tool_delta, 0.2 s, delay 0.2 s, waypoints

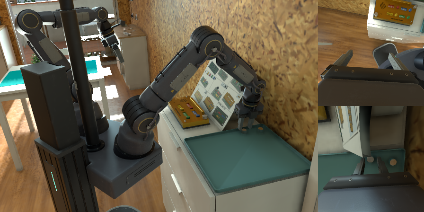R 340 640 1097, -5 98 20, 97 0 25, 36. L -225 369 1387, 29 95 10, 32 0 -95, 110. Base. Camera 1493, -3 43 90, 100 7 0

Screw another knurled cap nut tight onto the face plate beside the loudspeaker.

R494500518500500500500 L500500500501500500500
